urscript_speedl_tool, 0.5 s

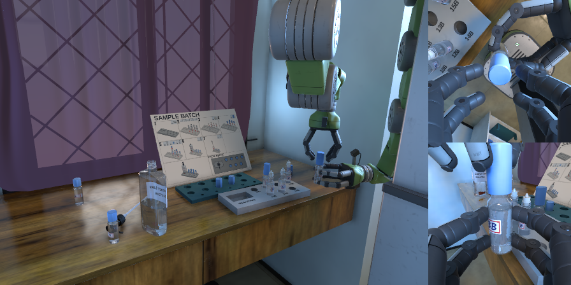R 367 356 933, -99 0 -15, -15 0 99, 20, tips 18 -17 147, 18 19 147, -18 19 146, -18 -17 147. L 355 278 916, 0 100 0, 94 0 -35, 34, tips 19 25 147, 18 -25 146, -18 -25 147, -18 25 146. Base. Camera 1206, 0 25 97, 100 -1 0

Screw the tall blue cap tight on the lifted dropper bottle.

speedl(in_tool([0.000, 0.000, 0.000, 0.00, 0.00, 0.00]), a=5) # right
rq_move(245) # right
set_thumb([0.000, 0.000, 0.000]) # right
set_index([0.000, 0.000, 0.000]) # right
set_middle([0.000, 0.000, 0.000]) # right
set_ring([0.000, 0.000, 0.000]) # right
speedl(in_tool([0.019, 0.034, -0.001, -0.01, 0.00, -2.10]), a=5) # left
rq_move(187) # left
set_thumb([0.000, 0.000, 0.000]) # left
set_index([0.000, 0.000, 0.000]) # left
set_middle([0.000, 0.000, 0.000]) # left
set_ring([0.000, 0.000, 0.000]) # left
set_base([0.000, 0.000, 0.000])
